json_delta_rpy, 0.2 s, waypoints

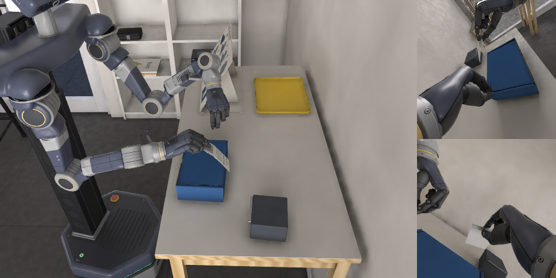R 563 -91 990, 76 35 -55, 50 23 83, 0, tips 15 44 123, 16 55 125, 6 45 62, -10 43 56, -22 42 51. L 546 93 936, 4 -9 -99, -44 89 -10, 0, tips 15 -41 124, 23 -50 125, 7 -50 125, -10 -41 61, -21 -40 55. Base. Camera 821 -925 1768, -22 73 -65, 97 25 -5

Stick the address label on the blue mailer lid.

{"right": {"position": {"x": -25.8, "y": 22.2, "z": -8.6}, "rotation": {"roll": 0.1, "pitch": 0.5, "yaw": 0.5}, "thumb": {"thumb_x": 1.1, "thumb_y": 7.0, "thumb_z": -2.7}, "index": {"index_x": 1.4, "index_y": -7.5, "index_z": -2.6}, "middle": {"middle_x": -0.1, "middle_y": 0.2, "middle_z": 0.7}, "ring": {"ring_x": -0.6, "ring_y": -0.6, "ring_z": -0.4}, "little": {"little_x": 0.4, "little_y": 0.0, "little_z": 0.0}}, "left": {"position": {"x": 0.1, "y": -0.1, "z": -0.1}, "thumb": {"thumb_x": 0.2, "thumb_y": -4.0, "thumb_z": -1.8}, "index": {"index_x": -0.6, "index_y": 2.1, "index_z": -0.8}, "middle": {"middle_x": -0.2, "middle_y": 1.7, "middle_z": -0.9}, "ring": {"ring_x": -0.1, "ring_y": -0.2, "ring_z": -0.1}, "little": {"little_x": 0.3, "little_y": 0.0, "little_z": 0.0}}, "base": {"forward": 0.0, "left": -0.1, "turn_left": 0.0}}
